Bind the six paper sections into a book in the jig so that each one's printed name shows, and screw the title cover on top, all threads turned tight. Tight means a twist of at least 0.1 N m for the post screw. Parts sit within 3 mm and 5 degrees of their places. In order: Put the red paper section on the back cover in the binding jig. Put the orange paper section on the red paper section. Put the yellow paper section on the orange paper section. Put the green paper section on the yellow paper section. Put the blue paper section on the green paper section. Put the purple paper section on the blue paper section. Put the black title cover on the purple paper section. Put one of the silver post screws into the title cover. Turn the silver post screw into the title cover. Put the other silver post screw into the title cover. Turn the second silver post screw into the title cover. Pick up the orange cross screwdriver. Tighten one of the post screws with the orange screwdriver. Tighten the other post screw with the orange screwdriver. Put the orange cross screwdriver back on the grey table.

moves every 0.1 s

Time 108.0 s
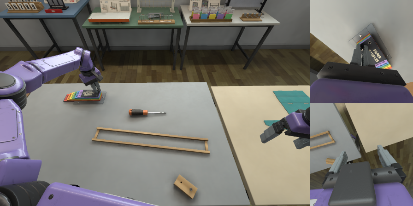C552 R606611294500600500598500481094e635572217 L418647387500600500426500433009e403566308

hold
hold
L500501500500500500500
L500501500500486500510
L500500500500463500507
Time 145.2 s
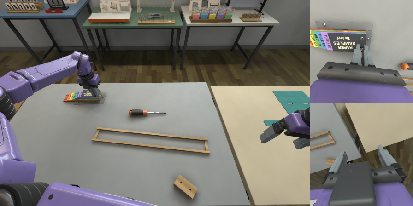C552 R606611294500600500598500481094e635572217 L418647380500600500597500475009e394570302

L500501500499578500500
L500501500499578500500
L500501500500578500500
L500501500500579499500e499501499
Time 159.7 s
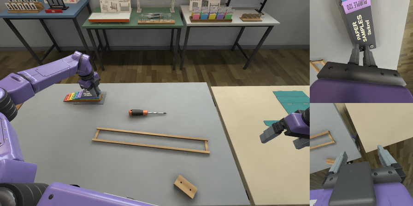C552 R606612294500600500598500481094e635572217 L419647379500600500530501595016e394572302

L500500500500421500500
L500500500501421500500
L500499500501425500500
L500500500500447500500
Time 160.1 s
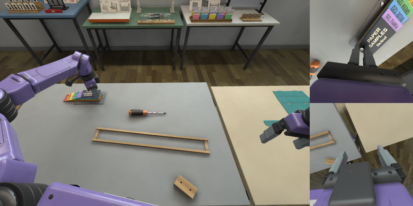C552 R606612294500600500598500481094e635572217 L419647379500600500445500583016e394573302

L500500500500471500483
L500500500
hold
hold
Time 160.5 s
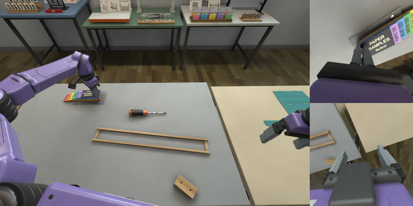C552 R606612294500600500598500481094e635572217 L419647379500600500425500567009e394573302

L501500499500504500500
L501500499500525500500e499503500
L501500499500549500500
L501500500499568500500
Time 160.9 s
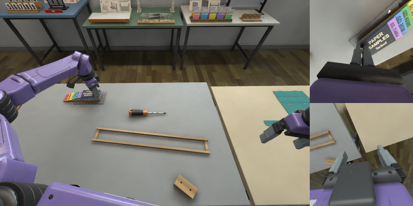C552 R606612294500600500598500481094e635572217 L419647379500600500441500581009e394573301

L501500500499576500500
L501500500499579500500
L501500500500579499500
L501500500500579499500
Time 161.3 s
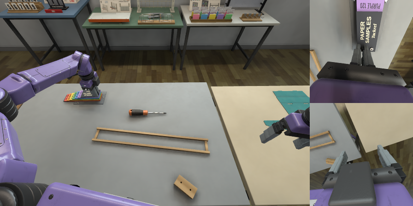C552 R606611294500600500598500481094e635572217 L419647379499600500525501597009e394572302

L501500500500579499500
L501500500500579499500
L501500500500578499500
L501500500500578499500
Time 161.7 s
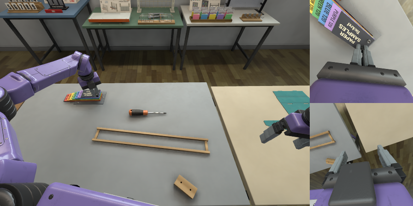C552 R606611294500600500598500481094e635572217 L419647379500600500591500541009e395571302

L501500500500578500500
L501500500500579500500
L501500500500579499500
L501500500500579499500
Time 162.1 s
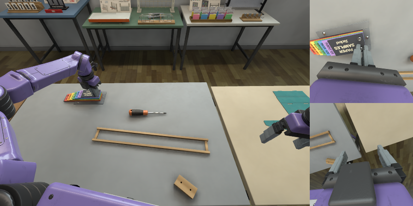C552 R606611294500600500598500481094e636572217 L418647379499600500589501455009e395569302

L502500500500578499500
L502500500500578499500e500500500
L502500500499578500500
L502500500499579500500
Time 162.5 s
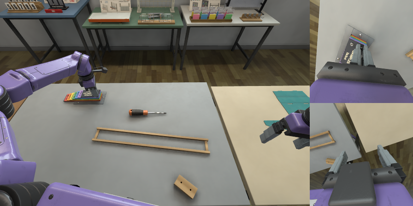C552 R606611294500600500598500481094e636572217 L418647379500600500520500402009e395569302

L502500500499579500500
L502500500499579499500
L502500499499574499500
L502500499499553499500
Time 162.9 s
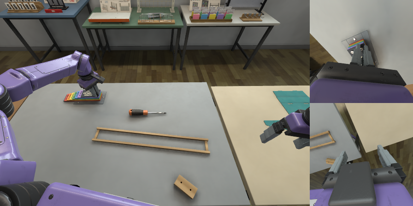C552 R606611294500600500598500481094e636572217 L418647380499600500445500416009e395568303

L502500499500529500500
hold
L502500499500503500500
hold
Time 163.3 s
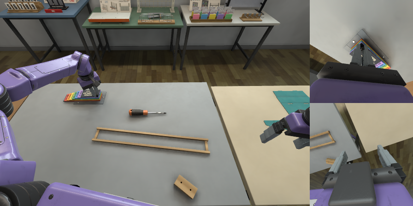C552 R606611294500600500598500481094e636572217 L418647379499600500419500441009e395567302

hold
hold
L502500499499475499510
L502500499500450499507
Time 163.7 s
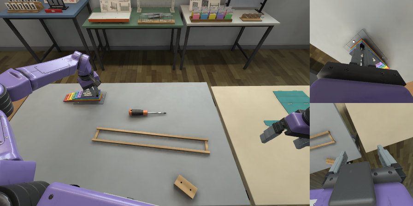C552 R606611294500600500598500481094e636572217 L418647379499600500421500438011e395568302

L502500499500429500500
L500500500500423500500e498506499
L499500500500422500500
L499500500500421500500
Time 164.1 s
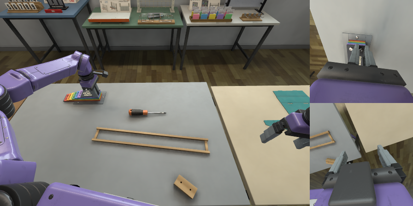C552 R606611294500600500598500481094e635572217 L419647379500600500503500400016e395569302

L499499500500421500500
L500499500500421500500
L500500500500422500500
L500500500500422501500
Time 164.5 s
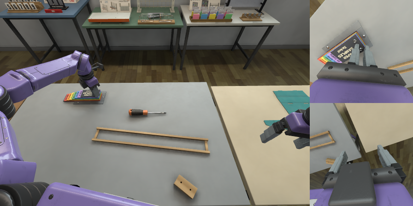C552 R606611294500600500598500481094e635572217 L419647379500600500580500440016e395569302

L500500500500422501500
L500500500500421501500
L500500500501421500500
L500500500501421500500
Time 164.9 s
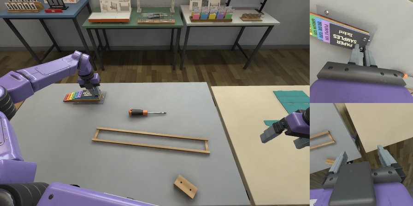C552 R606611294500600500598500481094e635572217 L419647379500600500597500526016e395570302

L500499500501422500500
L500499500500422500500
L500500500500422500500
L500500500500421500500e499505500
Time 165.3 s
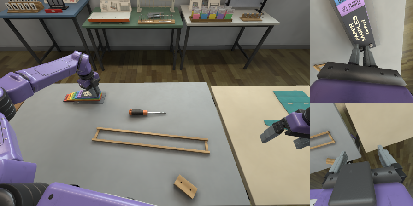C552 R606611294500600500598500481094e635572217 L419647379500600500541500591016e394571302

L500500500500421500500
L500499500500421500500
L500500499500422500500
L500500500500426500500
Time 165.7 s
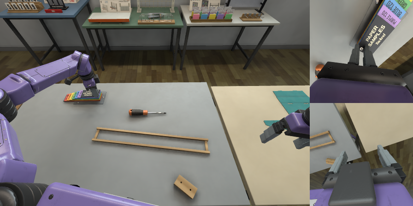C552 R606611294500600500598500481094e635572217 L419647379500600500454500589016e394572302

L500500500500447500500
L500500500500471500483
hold
hold
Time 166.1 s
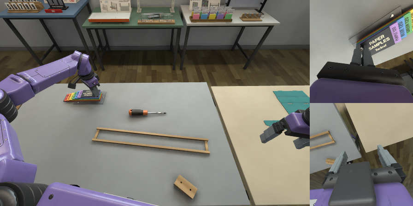C552 R606611294500600500598500481094e635572217 L419647379500600500426500567009e394573301

hold
L501500499500504500500
L500500499500525500500
L500501499499549500500
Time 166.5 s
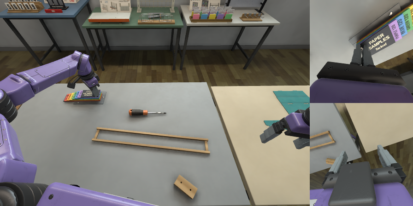C552 R606611294500600500598500481094e635572217 L419647379500600500435500576009e394573301

L500501499499568500500
L500501500499576500500
L500501500500578500500e500499500
L500501500500578500500
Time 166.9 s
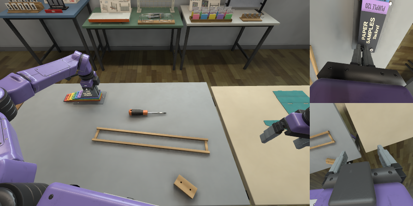C552 R606611294500600500598500481094e635572217 L419647379500600500514500599009e394572302

L500501500500578500500
L500501500500578500500
L500501501500579500500
L500501501500579500500
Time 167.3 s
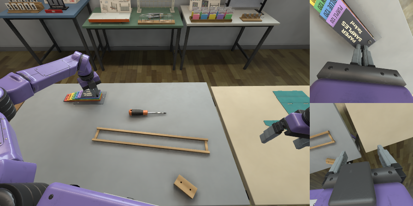C552 R606611294500600500598500481094e635572218 L418647379500600500586500551009e394571302

L500501501500579500500
L501501501500578500500
L501501501499578500500
L501501501499578500500
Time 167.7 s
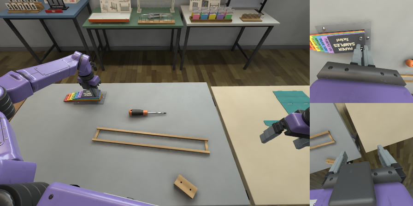C552 R606611294500600500598500481094e635572218 L418647379499600500594501465009e395570302

L501501501499579499500
L502501501500579499500e500502501
L502501501500579499500
L502501501500578499500
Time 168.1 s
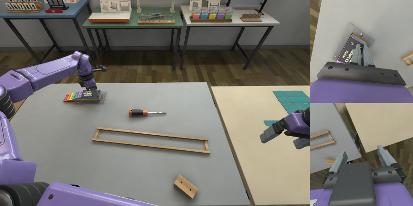C552 R606611294500600500598500481094e636572217 L418647379499600500531500405009e395569302

L502501501500578499500
L502501500499579499500
L502501500499579499500
L502501500499575499500
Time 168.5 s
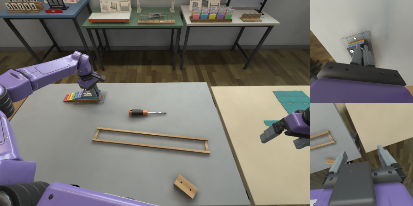C552 R606611294500600500598500481094e635572217 L418647380500600500445500416009e395568302

L502501500499554499500
hold
L502501499500510500500
hold
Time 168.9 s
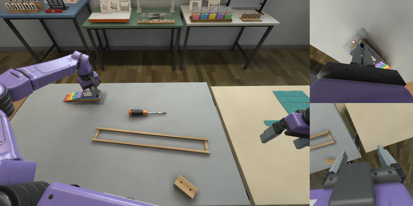C552 R606611294500600500598500481094e635572217 L418647380500600500419500441009e395568303

hold
hold
L502500499500500500510
L502500499500500499509
hold
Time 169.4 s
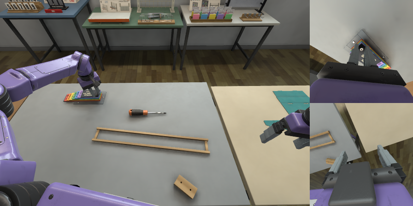C552 R606611294500600500598500481094e635572217 L419647379499600500419500442018e395568302

hold
hold
L500498500
L500494500
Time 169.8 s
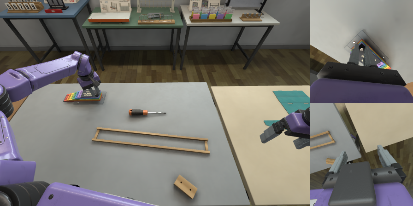C552 R606611294500600500598500481094e635572217 L419647379500600500419500442018e395568302

L500489500
L500485500
L500483500
L500485500
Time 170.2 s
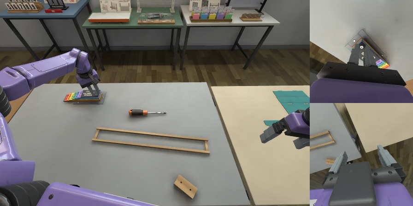C552 R606611294500600500598500481094e635572217 L419643379500600500419500442018e394566302

L500489500
L500493500
hold
hold
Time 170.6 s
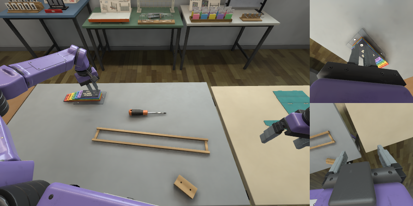C552 R606611294500600500598500481094e635572217 L419640379500600500419500442018e394565301

hold
B500500499
B503500489
B507500472
L502500501 B511500453
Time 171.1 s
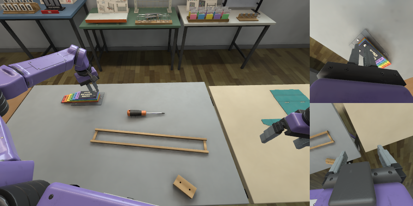C552 R606611294500600500598500481094e636572218 L419640380501600500419501441018e395565302

R503502501 L504500502499500501500 B513499443
R503501500 B513499443
B510499454
R499499498 L499500499 B506500474
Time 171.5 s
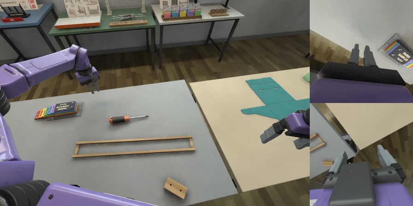C552 R606612294500600500598500481094e635573216 L419640379500600499419499442018e394565301

L497500498
R496499500 L496500498
R498499501
hold
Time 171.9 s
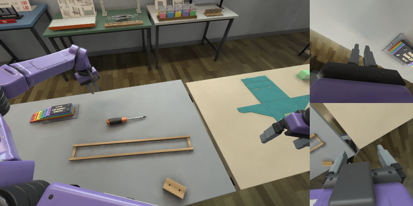C552 R606611294500600500598500481094e636572217 L419640379500600500419500441018e395565302

L501500500
hold
hold
hold
